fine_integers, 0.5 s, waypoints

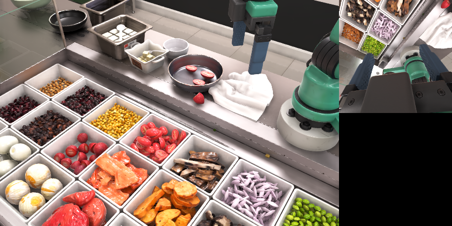R 219 64 363, 0 0 -100, 0 -100 0, 76. Camera 409 493 643, -11 -73 -67, -99 15 -1
21861,6383,36336,31413,-5,10,7600

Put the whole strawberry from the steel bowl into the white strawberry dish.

21981,4932,35204,31358,-1791,15,4100
